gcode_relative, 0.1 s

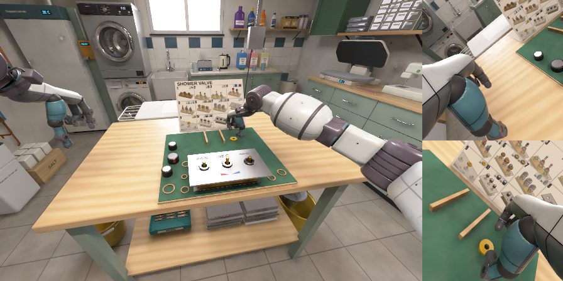R 929 -261 57, 0 0 -100, 96 28 0, 29, tips 24 24 133, 24 92 136, 9 54 93. L 724 312 236, 1 -1 -100, -99 16 -1, 58, tips 22 -4 153, 22 -112 154, 9 -54 93. Base. Head -10 33. Camera 239 -15 478, 83 -14 -54, -17 -99 0

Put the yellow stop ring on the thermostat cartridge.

T1 G91 G1 X-0.2 Y-0.8 Z-8.7 A0.4 B-0.5 C0.1 S28.9
T2 G91 G1 X0.0 Y0.0 Z0.0 A0.0 B0.0 C0.0 S58.3
